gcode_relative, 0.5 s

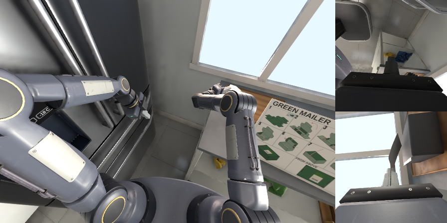R 721 -272 131, 57 -82 0, 0 0 -100, 0. L 417 163 174, 16 -34 -93, 98 -1 17, 0. Base. Head 8 52. Camera 49 11 704, 61 9 -79, 14 -99 0

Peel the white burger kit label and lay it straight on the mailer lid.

T1 G91 G1 X-31.0 Y41.7 Z83.8 A0.0 B0.1 C18.7 S0.0
T2 G91 G1 X-0.3 Y-0.1 Z0.2
